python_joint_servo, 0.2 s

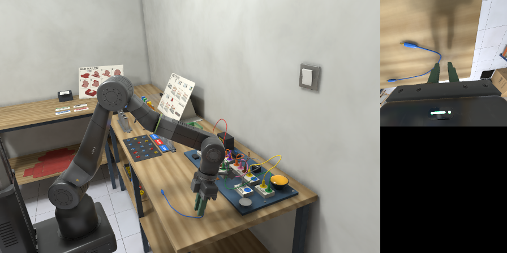R joints 31 40 76 -6 79 -18, 434 -328 846, -26 5 -96, -19 -98 0, 20. Torso joints 314. Base. Camera 52 -1012 1483, 44 81 -38, 87 -49 -6
arm.servo_j([0.546, 0.697, 1.320, -0.099, 1.375, -0.322])
arm.gripper.move(0.020)
torso.move(0.314)
base.move(0.000, 0.000, 0.000)

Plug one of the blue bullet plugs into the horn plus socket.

arm.servo_j([0.562, 0.701, 1.230, -0.035, 1.512, -0.092])
